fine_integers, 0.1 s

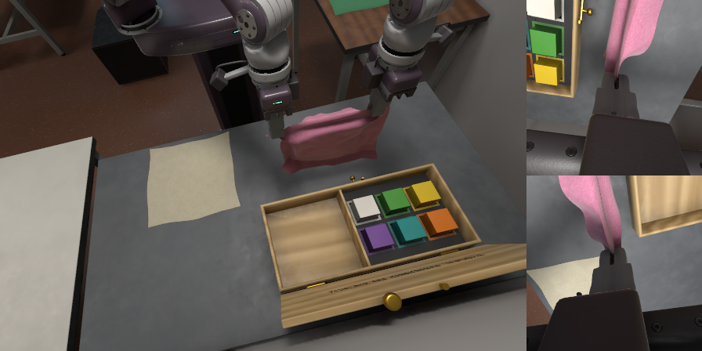R 496 87 1037, 15 -1 -99, 99 0 15, 2. L 497 301 1034, -1 1 -100, -100 -1 1, 3. Base. Camera 826 37 1475, -47 0 -88, 20 97 -10
49612,8716,103739,21341,21406,1505,215,49657,30065,103413,22261,-22146,-160,263,0,0,0

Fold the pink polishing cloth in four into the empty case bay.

49374,8651,100555,21597,21650,1133,0,49323,30133,100321,22298,-22200,-157,0,8,11,-4
